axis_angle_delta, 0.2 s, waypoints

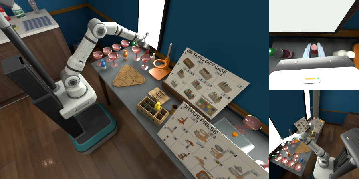R 821 -31 107, 66 5 -75, 7 -100 -1, 20. Base. Camera 9 -796 857, 40 47 -79, 77 -64 0

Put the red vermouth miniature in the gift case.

position: -0.4 -0.7 3.4; rotation: -0.04 -0.17 -0.98 0.5; gripper: 0.0
base: 0.0 0.0 0.0
